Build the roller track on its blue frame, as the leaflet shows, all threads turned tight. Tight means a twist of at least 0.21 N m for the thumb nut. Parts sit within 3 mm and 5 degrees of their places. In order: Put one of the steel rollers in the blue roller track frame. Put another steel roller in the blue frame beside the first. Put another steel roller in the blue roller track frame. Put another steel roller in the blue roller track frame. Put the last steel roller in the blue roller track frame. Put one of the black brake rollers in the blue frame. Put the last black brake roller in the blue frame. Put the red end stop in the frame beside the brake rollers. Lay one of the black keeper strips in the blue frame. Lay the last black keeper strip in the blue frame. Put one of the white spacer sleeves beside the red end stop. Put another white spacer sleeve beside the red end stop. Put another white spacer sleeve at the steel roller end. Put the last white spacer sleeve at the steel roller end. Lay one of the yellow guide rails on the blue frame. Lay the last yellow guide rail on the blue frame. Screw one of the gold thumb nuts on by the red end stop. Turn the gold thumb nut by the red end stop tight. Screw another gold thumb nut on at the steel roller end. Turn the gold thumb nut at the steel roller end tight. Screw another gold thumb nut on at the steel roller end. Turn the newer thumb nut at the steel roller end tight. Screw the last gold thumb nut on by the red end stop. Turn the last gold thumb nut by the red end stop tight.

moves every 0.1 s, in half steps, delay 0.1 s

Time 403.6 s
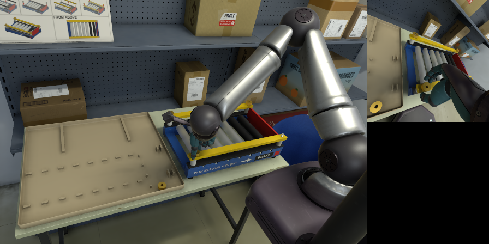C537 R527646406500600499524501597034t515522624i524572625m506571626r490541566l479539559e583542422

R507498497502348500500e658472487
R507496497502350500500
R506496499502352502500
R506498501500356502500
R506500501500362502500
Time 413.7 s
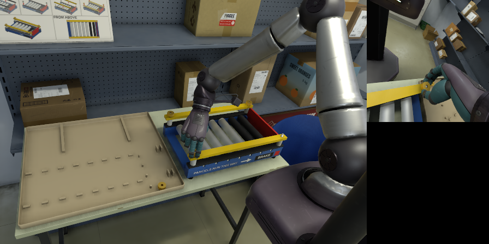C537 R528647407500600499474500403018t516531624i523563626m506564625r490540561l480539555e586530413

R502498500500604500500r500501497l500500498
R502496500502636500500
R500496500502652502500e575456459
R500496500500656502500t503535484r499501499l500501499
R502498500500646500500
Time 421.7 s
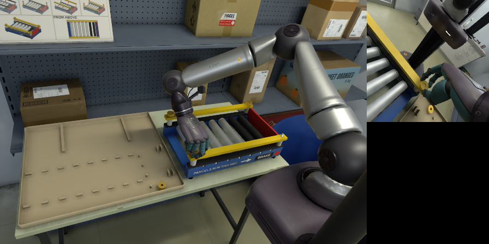C537 R526647406500600498567498426011t514532623i532561626m505556623r490543556l478542551e583556429

R509498507506496501500t500498500i503501499m501503500
Rt501496500i503503499m501505500
R509498509504476501500t502490500i502511499m501512501r500499502l500499501
R509498507502444500500t502489500i496511499m501514501r500496503l501497503
R507498505502412500500t501494500i494507500m502513501r500498506l500499504
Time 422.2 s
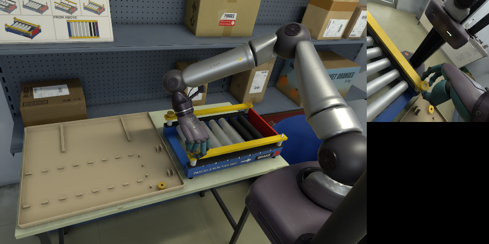C537 R527647406500600500569500428022t514527623i534566625m505562624r490543556l478542551e583555429

R502498498500390500500t500499501i492501501m501506501r500499504l500499503
R501498496502378498500t500502501i495498501m500500501r500500503l500501504
R503498496502374498500i496498501r500501504l501499504
R503498496502372498500i497499500l501499504
R503498496500374498500m500499500e482480483
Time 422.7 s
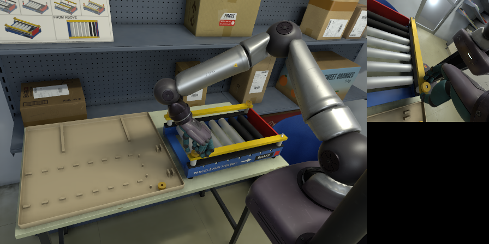C537 R528647407500600500599500487035t515522624i526572626m506573625r490540562l478540557e574553425

R502498498500382498500r500500502
R502498498500396498500
R502498498500420500500t500505500i500495500m500495500r500499501
R502498498500448500500
Rt500505500i500494500m500495500
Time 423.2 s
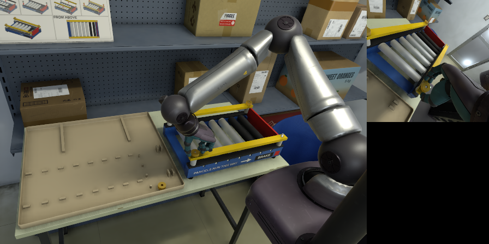C537 R528647407500600500581500558033t515523624i524571626m506571625r490541566l479539559e572549422

Rt500504500i500494500m500495500
R502498498502500500500t500504500i500494500m500495500
R502498498502504500500t500499500i500494500m500495500
Rt500508498i499496498m500496498
Rt502523492i498490496m499490495r500500498l500500498
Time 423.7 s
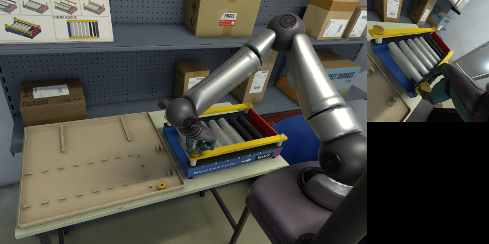C537 R528647407500600501575499567022t515527625i524563626m506564626r490540566l479539559e573548422

Rt504535485i497484493m499485492r500500497l501500497
Rt504537484i497482493m499483492
Ri497481493m499482492r500500497l501501497
Rr500500497
Rl500500498
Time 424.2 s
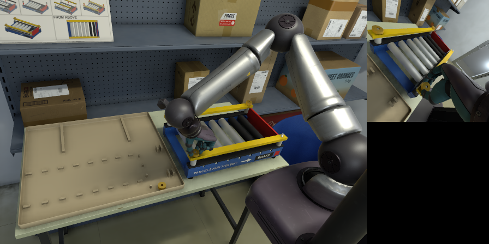C537 R527647407500600501575499566018t516530624i523562625m506564625r490540563l479539556e572548422

R505498497500508500500r500500497l500500498
R505498497500524500500
R504498499500538500500r500501497l500501498
R504498499498548500500e497518510
R505498497498552500500
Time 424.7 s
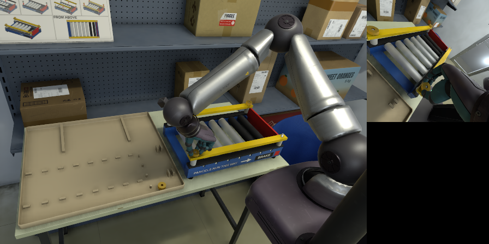C537 R527647407500600501581499559018t514530624i523562625m505564625r490540559l479540553e572549422

R505498497498552500500i498483493m500481491r499501499l500501499
R505498497500554500500
R505498497500554500500t510535484m499480490l500501499
R503498496500554502500i497485494r500501499
R503498496500554502500t513535484
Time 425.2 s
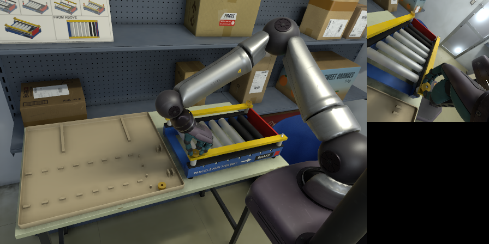C537 R527647407500600501595499530016t509531623i525560625m506565626r490542557l478541552e572551424

R505498497500554502500
R505498497500554500500
R505496497498548500500t517534485i495485494r500501499
R503496496498540500500
R503496496498530500500t520534484
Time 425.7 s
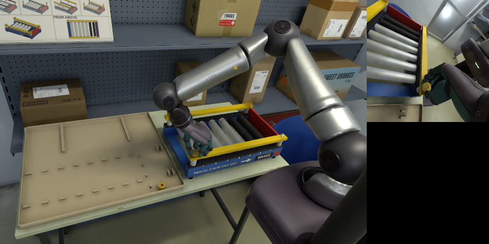C537 R527647407500600501600500497014t506532623i526558624m504564625r490542556l478542551e573553425

R503498494500524500500
R502498498500498500500t521534483i495485493
hold
hold
Rt522535483i495484493m502480490
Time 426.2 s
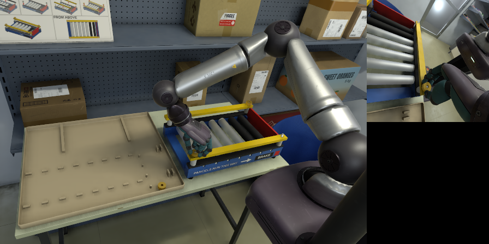C537 R527647407501600501599499488014t507532623i526558624m504564625r490543556l478542551e573553425

hold
Rt515527490i495486494m501484493
R502498500500500500500t505510498i498495499m498493498
Rt498499500i499501500m497500500
R502498498500498500500t499497500i500503500m499503500
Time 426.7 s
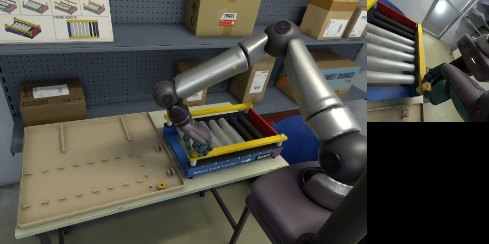C537 R527647407501600501600499490016t508531623i526559625m506565625r490543556l478542551e573553425

R502498498500498502500t500496500i500505500m499505500
R502498498500496502500t505491500i501511500m500509499r500498504l501498502
Rt507492501i498512500m501507500l501498505
R502490498t506495501i497509500m501501500r500498507l500499504
R502482498500498500500t504499500i497502500m501498500r500500504l500499503
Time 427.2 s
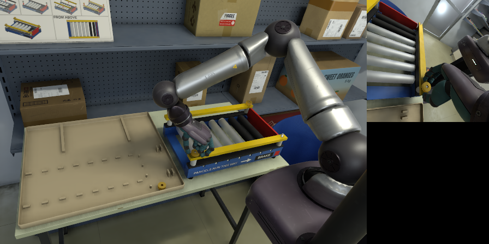C537 R527647407500600500600500492030t509524624i527567625m504572625r490542557l479541552e573553425

R502476498t502501500m501497500r500500502
R504476499r500500502l500500502
R504482501l500500502
Rr500500502
Rr500500502l501500502
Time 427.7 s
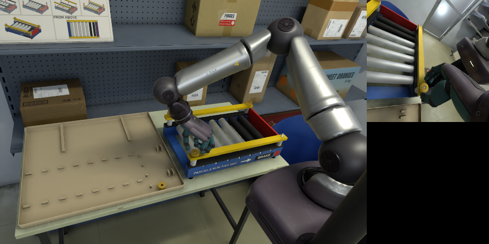C537 R527643407500600500600500493034t515522624i524572625m506571625r490541564l478539557e574551424

hold
R502498498
Rl500500501
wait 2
Rt500499501i500501501
Rt500492502i499510503m499491494
Rt500480502i496522502m499476477
Rt500472499i494527499m499475462
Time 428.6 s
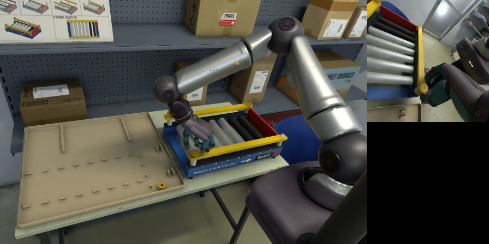C537 R527643407500600500600500493039t515518626i523578627m506566622r490541566l479539560e574551424

Rt501474497i493524496m502484462
Rm502495475
Rm500498489
Ri499502499m500499494
Rm500500495
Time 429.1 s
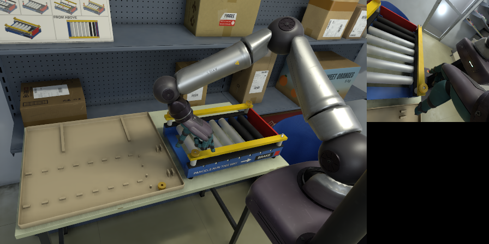C537 R527643407500600500600500493070t515489623i516604624m506544579r490541566l479539560e574551424

Rt499502501i499498501
R502492498502502500500t500505501i500496501
R500484498502504500500t500503501i500497501
R498482498500514500500t500513501i500487501
R495486495500524500500t500512500i500488500
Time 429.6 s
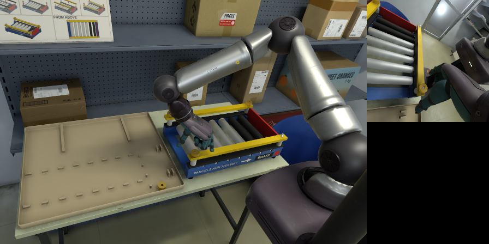C537 R527642407500600501600500492065t515492624i515600625m506544574r490541566l479539560e574550424

R491492493500536500500
R489496490500544500500t500508499i500492499
R488498488500550500500t500513500i500489500
R487500490500554500500t500514500i500488500
R487500490500554502500t500512500i500488500
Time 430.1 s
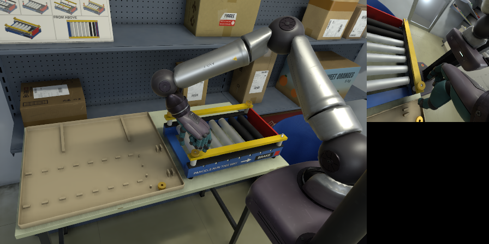C537 R525640406501600501596500471040t515508624i515583625m506544574r490541566l479539560e575550424

R485500490500554502500t500509500i500495500
R486500488500554502500t500501500i500496500
R486502488500554500500t500502500
R486502488500554500500i500496499
R488504488500554500500t501512498i501487497m500500498r500500498l500500498
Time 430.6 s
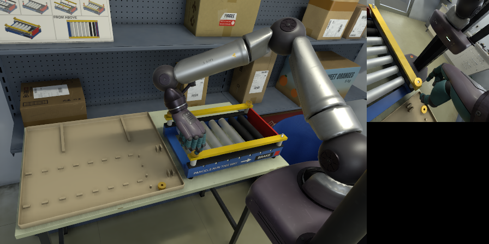C537 R522641404501600501577500436023t515520624i515572626m506544574r490541566l479539560e576551425

R487504490500554502500t500503500i500497500m500500501r500499500l501500500e523508511
R487504490500554502500t500509499i500492499m500500499r500500499l500500499e530518517
R486504488500554502500t499496501i499507502m500500501r500500502l500500501e539534526
R486504488500554502500e546546531
R486504488500554502500m500500501e548548532
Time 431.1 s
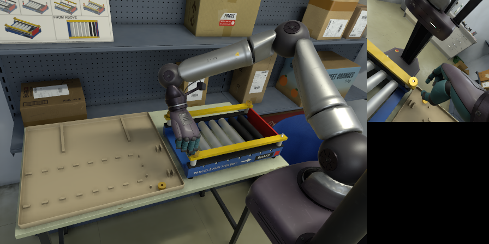C537 R519642402501600501549500413014t515526624i515567625m506544573r490540565l478539559e581553427

R487504490500556500500e548550530
R487504490498556500500e545536521
R487504490500554502500e540522514
R486506488500554502500e543522513
R488506488500554502500e543522513
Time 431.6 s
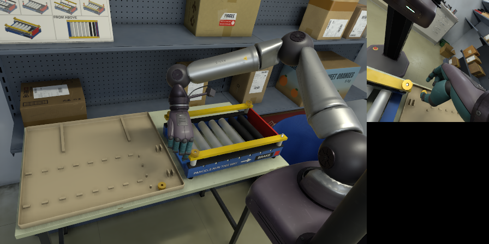C537 R516643400501600500518500402019t515523624i515571626m506544574r490540566l478539559e589561432

R488508488500554502500e541514508
R485506490500554502500e536508505
R485508490500554500500e538512506
R485508490500554500500e538514506
R488510488500554502500
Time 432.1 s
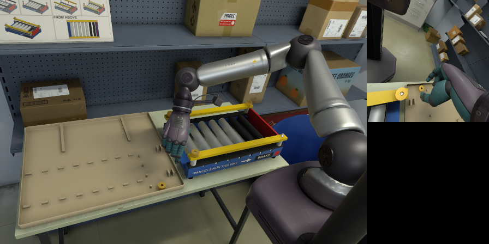C537 R513645398501600500479501402019t515523624i515571626m506544574r490540566l478539559e597563434

R486510488500554502500
R486510488500554502500
R486512488500554502500
R488512488500554502500
R488514488500554502500
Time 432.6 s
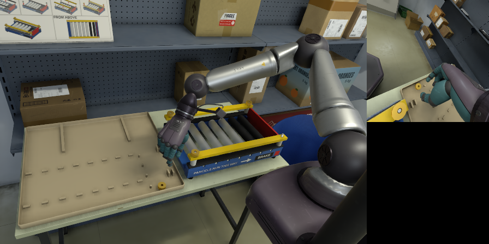C537 R510647396501600500446500416019t515523624i515571626m506544574r490540566l478539559e601562434

R486516488500554502500
R486518488500554500500
R486518488500554500500
R487520490500554500500
R488524488500554502500
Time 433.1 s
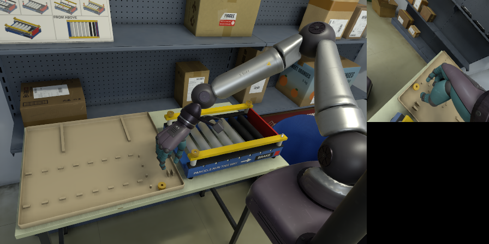C537 R507651394501600500420501440019t515523624i515571626m506544574r490540566l478539559e600552430

R488526488502554502500
R488530488502550502500
R487530490502546502500
R489530492500540502500
R491530495500532502500
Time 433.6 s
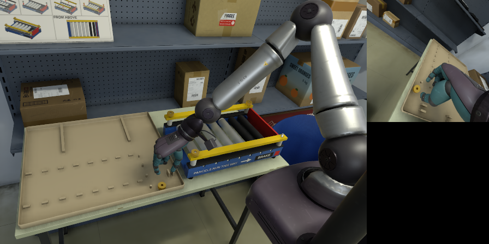C537 R504657391500600500404500470019t515523624i515571626m506544574r490540566l478539559e586538419

R494534497502526500500
R496538497502520500500
R498536498502514500500
R500530498
hold
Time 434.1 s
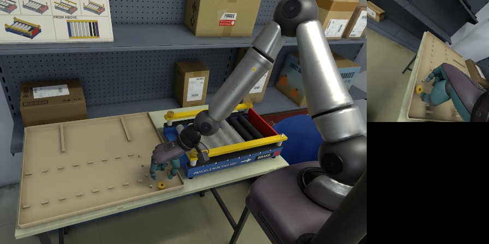C537 R503663391500600500401500486019t515523624i515571626m506544574r490540566l478539559e571534411

R502510500
hold
hold
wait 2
R502508498
R504520499
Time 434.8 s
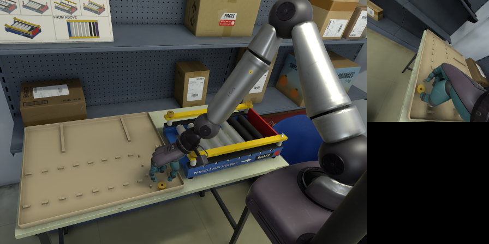C537 R503665391500600500401500487019t515523624i515571626m506544574r490540566l478539559e568536411

R504530501
R504534501
R502532500
R502526498
R502518500
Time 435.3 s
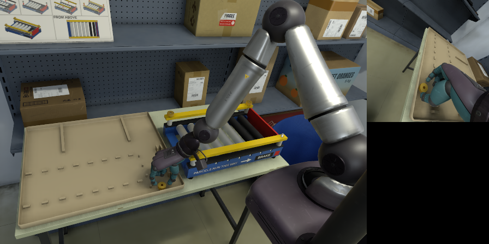C537 R503671391500600500401500486019t515523624i515571626m506544574r490540566l478539559e565539412

R502512500t500506500i500493500
hold
Rt500506500i500493500
R502502498t500502500i500495500
Rt501505499i501492498r500500499
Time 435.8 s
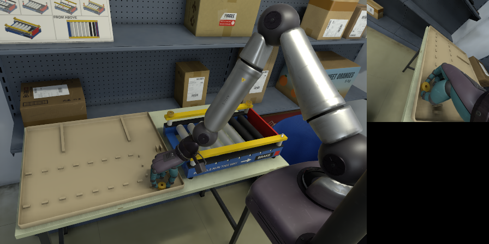C537 R503673391500600500401500486012t515527625i515566626m506544574r490540566l478539559e564542413

R502500498t501511497i502488496m500500497r500500497l501500498
R502496498t502516495i503485494
R502482498i502486495m500500497r500500497l501500497
R502460498t502516496i502485496m500500497r500500497
R504424501t501515496m500500497l501500498
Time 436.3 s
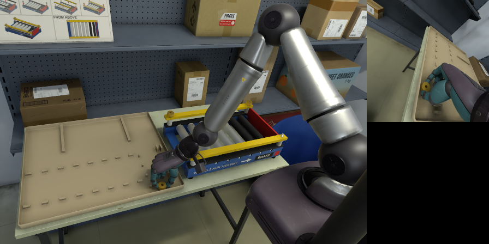C537 R503672391500600500401500486011t515528624i516564625m507544571r490540563l479539557e564541413

R512394504500498500500m500500497r500500497l500500498
R529378510500488500500
R550376520498478500500t502515496m500500497r500500497l500500498
R568390531500470500500
R581406539500464500500m500500497r500501497l500501498
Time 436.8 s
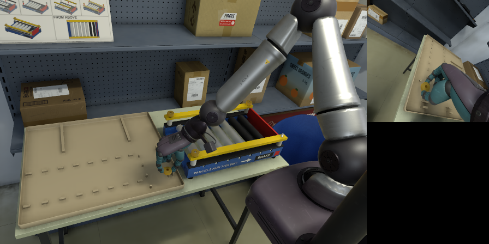C537 R507653392500600499402500480011t515528624i516564626m507544567r491540559l479539554e581531412

R590424544500460500500
R596438545500458500500m500501497l500501498
R604448548500454500500r499501499
R612456551500450502500
R616466552500446502500
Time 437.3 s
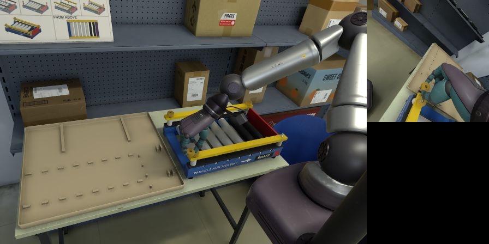C537 R524640401501600500411501455011t515528624i516564626m507545563r490541557l479541551e620541421

R619472552500446502500r500502499l500501499
R620478552498446500500
R620482552498446500500
R618488552498444498500
R620492552498444498500
